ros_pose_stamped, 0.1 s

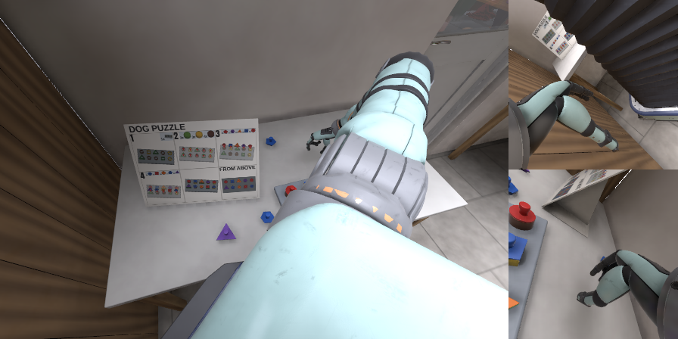R 161 -673 858, -1 0 -100, 96 27 0, 24, tips 13 14 104, 13 64 105, 5 36 62. L 67 329 815, 0 0 -100, -62 79 0, 81, tips 13 10 103, 18 -89 104, 3 -90 105. Base. Head -55 52. Camera 48 -63 1475, 33 -50 -80, -82 -57 3
right_pose: {position: {x: 0.1614, y: -0.6735, z: 0.8577}, orientation: {x: -0.603, y: -0.798, z: 0.000, w: 0.003}}
right_gripper: {position: 0.0237}
right_thumb: {thumb_x: 0.0127, thumb_y: 0.0141, thumb_z: 0.1043}
right_index: {index_x: 0.0130, index_y: 0.0644, index_z: 0.1052}
right_middle: {middle_x: 0.0050, middle_y: 0.0364, middle_z: 0.0623}
left_pose: {position: {x: 0.0667, y: 0.3292, z: 0.8151}, orientation: {x: -0.327, y: 0.945, z: -0.001, w: 0.001}}
left_gripper: {position: 0.0806}
left_thumb: {thumb_x: 0.0127, thumb_y: 0.0103, thumb_z: 0.1033}
left_index: {index_x: 0.0178, index_y: -0.0890, index_z: 0.1043}
left_middle: {middle_x: 0.0034, middle_y: -0.0895, middle_z: 0.1052}
base: {forward: 0.0000, left: 0.0000, turn_left: 0.000}
head: {pan: -0.958, tilt: 0.908}

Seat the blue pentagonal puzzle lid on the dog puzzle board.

right_pose: {position: {x: 0.2097, y: -0.6742, z: 0.8541}, orientation: {x: -0.657, y: -0.754, z: 0.001, w: -0.001}}
right_gripper: {position: 0.0238}
right_thumb: {thumb_x: 0.0128, thumb_y: 0.0141, thumb_z: 0.1043}
right_middle: {middle_x: 0.0050, middle_y: 0.0366, middle_z: 0.0619}
left_pose: {position: {x: 0.0665, y: 0.3293, z: 0.8151}, orientation: {x: -0.327, y: 0.945, z: -0.001, w: 0.001}}
